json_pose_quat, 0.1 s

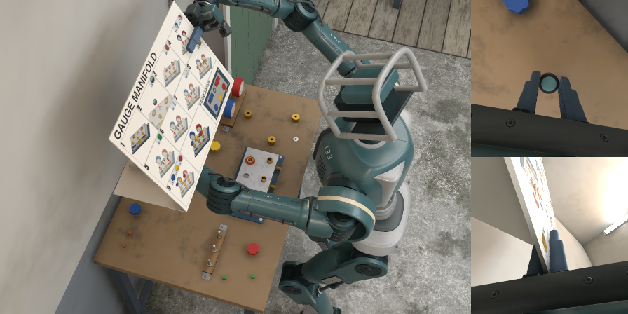R 518 23 642, -2 100 -1, -87 -2 50, 3. L 630 105 55, 27 14 -95, 47 -88 1, 26. Base. Camera 80 984 1784, 17 -51 -85, -95 -30 -1
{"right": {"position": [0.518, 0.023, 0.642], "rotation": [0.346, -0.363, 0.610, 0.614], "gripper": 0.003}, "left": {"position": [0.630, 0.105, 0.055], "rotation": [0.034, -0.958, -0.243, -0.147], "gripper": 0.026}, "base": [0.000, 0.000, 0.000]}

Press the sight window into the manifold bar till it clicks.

{"right": {"position": [0.518, 0.023, 0.643], "rotation": [0.347, -0.359, 0.605, 0.620], "gripper": 0.000}, "left": {"position": [0.582, 0.087, 0.062], "rotation": [0.035, -0.959, -0.243, -0.143], "gripper": 0.000}}
